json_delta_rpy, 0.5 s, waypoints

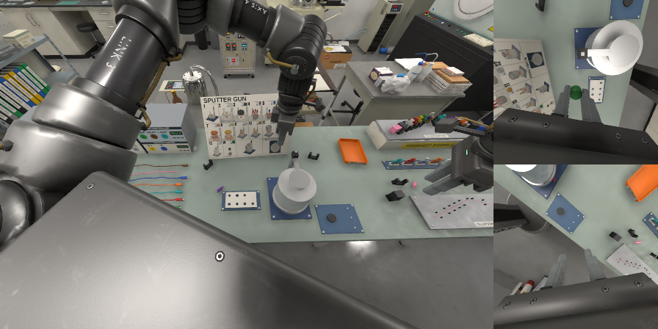R 481 -311 1182, 0 0 -100, 98 -21 0, 34. L 525 85 1128, -1 0 -100, -98 -19 1, 20. Base. Camera 116 29 1547, 51 23 -82, 41 -91 0

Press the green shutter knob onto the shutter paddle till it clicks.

{"right": {"position": {"x": -0.3, "y": 0.3, "z": 0.3}, "rotation": {"roll": 0.2, "pitch": -0.4, "yaw": 0.0}}, "left": {"position": {"x": 12.5, "y": -62.6, "z": -23.4}, "rotation": {"roll": -0.3, "pitch": -0.4, "yaw": -15.3}, "grip": 0.08}, "base": {"forward": 0.0, "left": 0.0, "turn_left": -0.1}}
